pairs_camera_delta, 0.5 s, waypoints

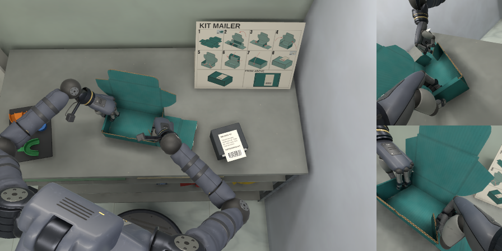R -139 30 1343, -35 34 87, 2 -93 37, 0, tips 21 44 80, 17 47 124, 6 44 74, -10 40 66, -22 39 60. L -320 -34 1379, 1 35 94, -99 -15 7, 3, tips 15 -33 124, 23 -51 124, 6 -52 124, -10 -43 56, -22 -41 51. Base. Camera 1314, 1 -36 -93

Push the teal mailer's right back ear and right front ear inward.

R: position x=+29 y=-8 z=-37 rotation rx=+10.0 ry=+1.2 rz=+0.1 thumb thumb_x=+0 thumb_y=+0 thumb_z=+1 index index_x=+0 index_y=-1 index_z=+0 middle middle_x=+0 middle_y=+0 middle_z=-1 ring ring_x=+0 ring_y=+0 ring_z=+0 little little_x=+0 little_y=+0 little_z=+0 | L: position x=-1 y=+6 z=+12 rotation rx=-0.8 ry=-0.2 rz=+0.0 grip=-3 thumb thumb_x=+5 thumb_y=-38 thumb_z=-19 index index_x=-4 index_y=+15 index_z=-8 middle middle_x=-1 middle_y=+16 middle_z=-10 ring ring_x=+0 ring_y=+0 ring_z=+0 little little_x=+0 little_y=+0 little_z=+0 | base forward=+0 left=+0 turn_left=+0.0
